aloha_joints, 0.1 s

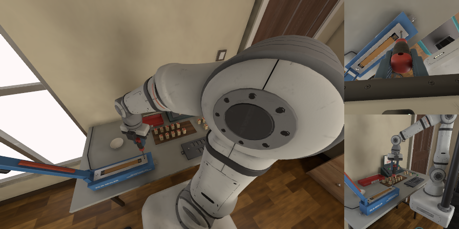R joints -29 -4 129 0 55 64, 353 166 256, 1 1 -100, -57 -82 -2, 31. Torso joints 486. Base. Camera 2 123 724, 70 -24 -67, -33 -94 0
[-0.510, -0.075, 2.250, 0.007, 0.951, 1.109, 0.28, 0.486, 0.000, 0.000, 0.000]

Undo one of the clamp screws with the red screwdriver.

[-0.509, -0.073, 2.251, 0.001, 0.951, 0.579, 0.00, 0.486, 0.000, 0.000, 0.000]
